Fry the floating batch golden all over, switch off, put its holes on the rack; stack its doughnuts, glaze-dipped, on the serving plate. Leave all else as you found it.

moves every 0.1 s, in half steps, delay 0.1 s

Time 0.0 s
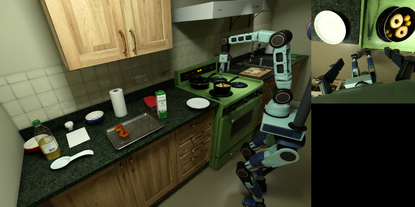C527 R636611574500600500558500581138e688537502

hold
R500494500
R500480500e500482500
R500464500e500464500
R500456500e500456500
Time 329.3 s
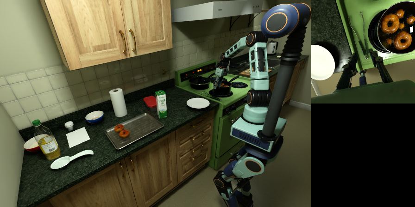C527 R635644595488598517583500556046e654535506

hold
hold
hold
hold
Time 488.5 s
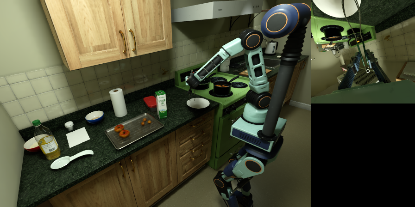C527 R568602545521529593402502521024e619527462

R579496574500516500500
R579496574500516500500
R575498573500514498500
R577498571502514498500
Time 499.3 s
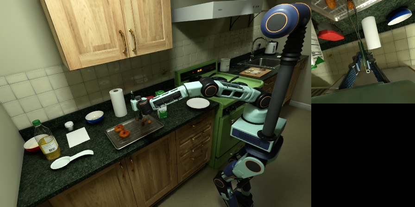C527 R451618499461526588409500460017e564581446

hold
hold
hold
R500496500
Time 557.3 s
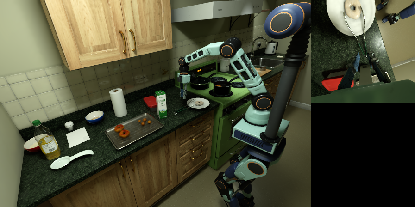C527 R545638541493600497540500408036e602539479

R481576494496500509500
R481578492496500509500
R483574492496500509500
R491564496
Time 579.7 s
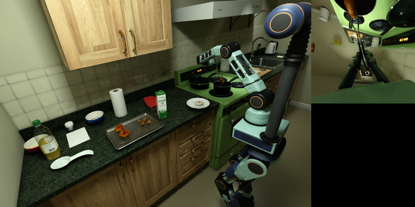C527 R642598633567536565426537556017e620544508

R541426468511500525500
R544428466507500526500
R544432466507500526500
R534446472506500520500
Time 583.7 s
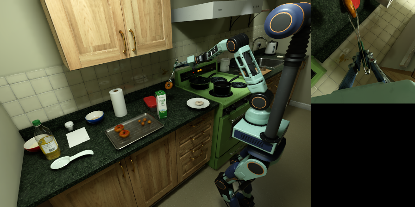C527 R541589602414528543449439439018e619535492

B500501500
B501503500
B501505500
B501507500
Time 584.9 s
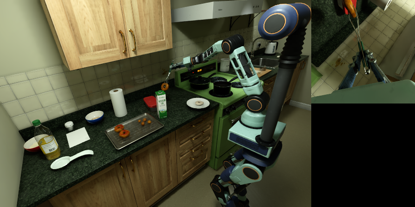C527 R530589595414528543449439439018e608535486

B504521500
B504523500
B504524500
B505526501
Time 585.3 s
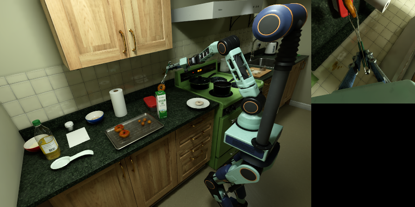C527 R522589590414528543449439439018e599535480

B505527501
B505528501
B505529500
B506530500
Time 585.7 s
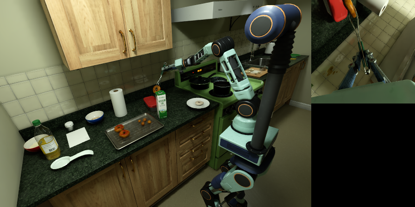C527 R510589583414528543450439439018e588535474

B506531500
B506533501
B506534501
B506535501
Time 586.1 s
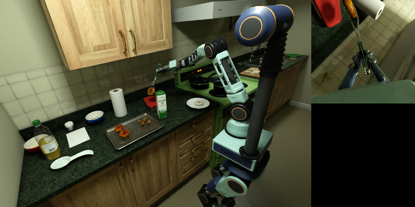C527 R498589575414528542450439439018e576535466

B506535500
B506536500
B507537501
B507538501
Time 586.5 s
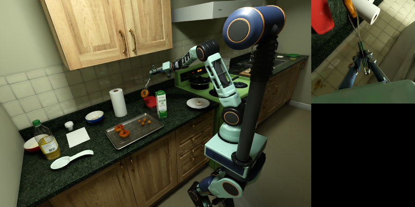C527 R484589567414528542450439439018e562535458

B507538500
R502500500500500502500 B507539500
B507539501
B507540501
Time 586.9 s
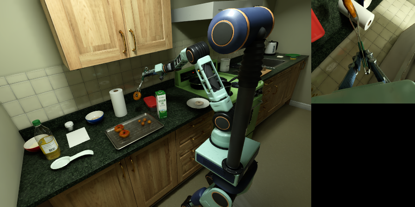C527 R468589558414528542450439439018e547535449

B507540501
B507541501
B507541500
B508541500
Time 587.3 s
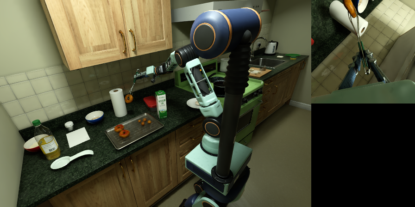C527 R453589548414528542450438439018e531535439

B508540501
B507541501
B507541501
B507540500
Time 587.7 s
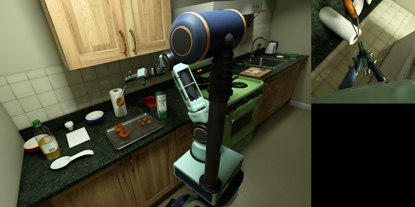C527 R437589538413528542451439439018e516535430

B507539500
B507540501
B507540501
B507538501
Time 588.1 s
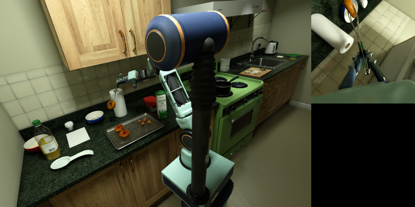C527 R421589528413528542451439438018e501535420

B507538500
B507538500
B507537501
B507536501
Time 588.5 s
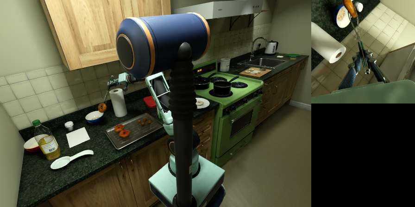C527 R407589519413528541451439438018e486535412

B506535500
B506534500
B506533501
B506532501
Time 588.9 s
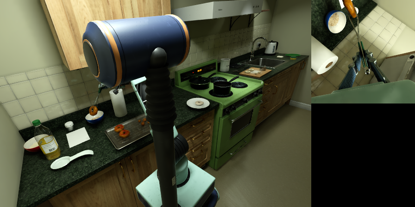C527 R393589511413528541451439438018e473535403

B506532500
B505530500
B505529501
B505528501
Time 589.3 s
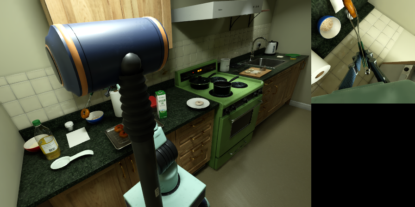C527 R382589504413528541451439438018e461535396

B505526500
B505525500
B504524500
B504522501
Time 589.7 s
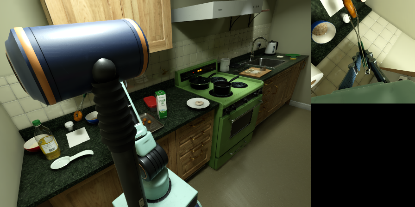C527 R372589498413528541451439438018e452535390

B504521501
B503520500
B503518500
B503516500
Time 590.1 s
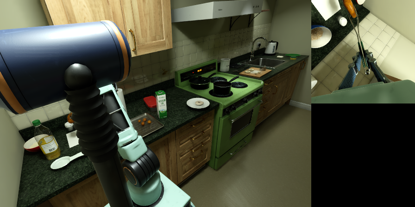C527 R364589493413528541451439438018e444535385

B503514500
B502513500
B502511500
B502510500
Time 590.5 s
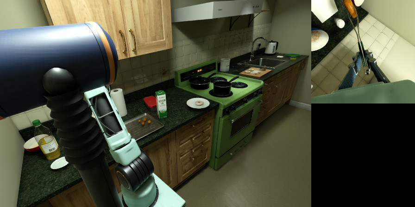C527 R359589490413528541451439438018e439535382

B502508501
B501506501
B500504500
B500503500
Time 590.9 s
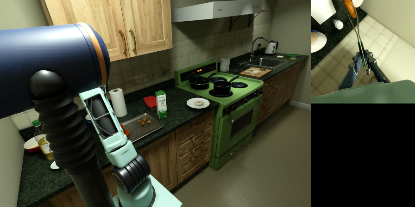C527 R357589488413528541451439438018e437535381

hold
hold
hold
R481504504500496502500
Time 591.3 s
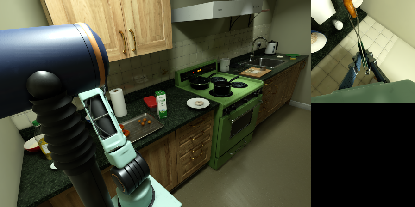C527 R356589488413528541451439438018e436535380

R455508509502490502500
R429514516502486502500
R412516518501484504500
R406518519501482504500
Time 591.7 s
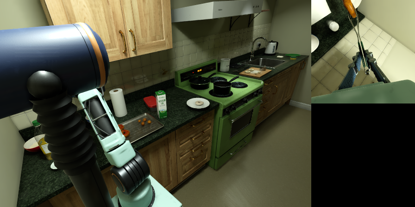C527 R342592491409526532459438433018e429543389

R402520518501482504500
R405522513503484505500
R405524503503484507500
R411528494500486508500
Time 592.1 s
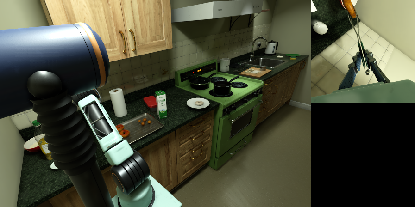C527 R321597493405523520470438427018e420559400

R415534488498488508500
R420538481500492508500
R426540474500494508500
R434548474498494508500
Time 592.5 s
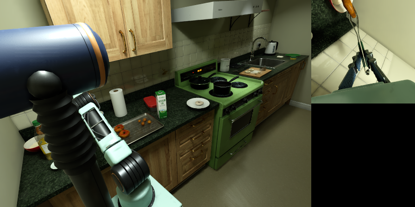C527 R304605489402519512479436426018e413572405

R445554478499494506500
R468564487
R488564491500500502500
R499564494
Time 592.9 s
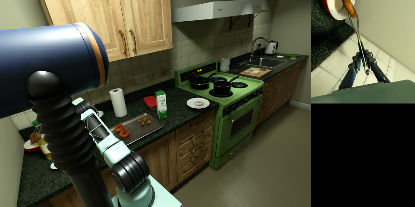C527 R296618486402516509482435426018e409582408

R501558496
R501546496
R501536496500500500505
R500526498
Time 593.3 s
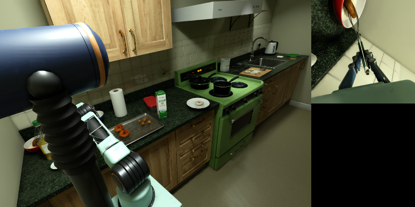C527 R296629485402516510482435426022e408586409

R500524500
R500514500
hold
hold
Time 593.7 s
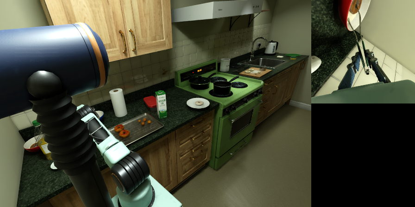C527 R296632485402516510482435426024e408588409

R500498500500500500490
R500498500500500500490
R500498500500500500490
hold
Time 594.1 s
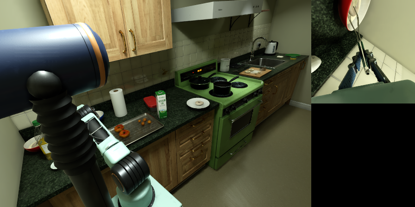C527 R296632485402516510482435426017e408588409

R500498500
R500482500
R500462500
R500442500500500500509
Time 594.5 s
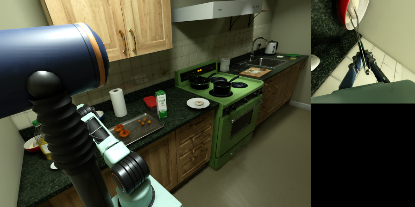C527 R296628485402516510482435426017e408585408

R500432502
R498420500504498501500
R497420493510494502500
R493434482518488502500
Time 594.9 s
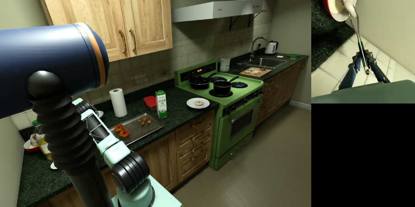C527 R295612484402516508484438423018e409579406

R487448473528484502500
R485458466533482501500
R487458463535480501500
R490462459532480503500
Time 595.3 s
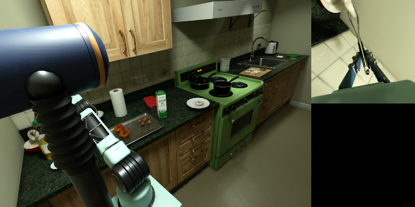C527 R293602478401515499495458409018e409578406

R492464460532482503500
R492468460533482501500
R494468458533480501500
R497472454535482501500
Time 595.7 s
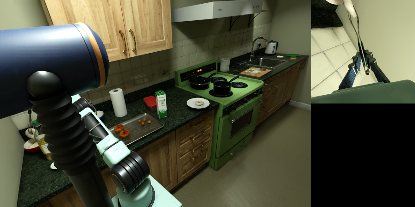C527 R291595468402515488509482402018e409576404

R498476453535482501500
R499476447533482501500
R503480447535484501500
R505484446535486501500
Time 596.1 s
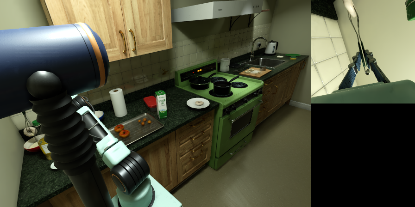C527 R291590457404519481521508403018e408569399

R507484446533486501500
R505490458527486499500
R504496472518490500500
R503498486
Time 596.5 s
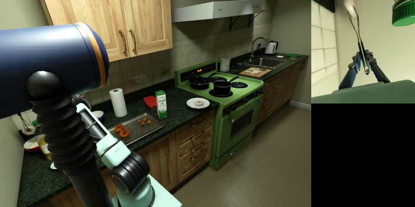C527 R292588448406523476529527408018e409563393

R501498494502498500500
hold
hold
R502500502
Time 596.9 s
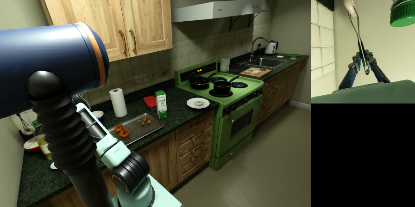C527 R292588447406523476530528409018e409563393

hold
hold
R500500500502500500500
hold
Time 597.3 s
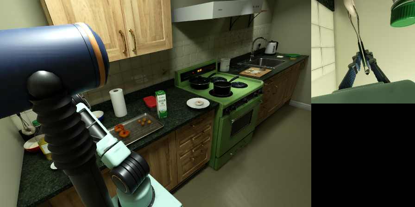C527 R292588448406523476530529409018e409563393

hold
hold
hold
hold
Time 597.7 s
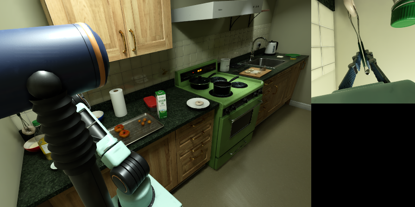C527 R292588448406523476530529409018e409562393

R500498498
hold
R498500498
hold
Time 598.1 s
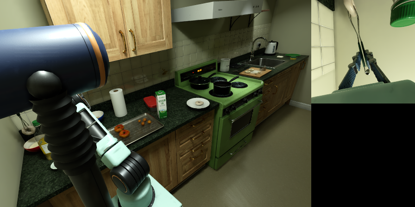C527 R292587447406523476530529409018e409562393

R500500500
hold
hold
hold
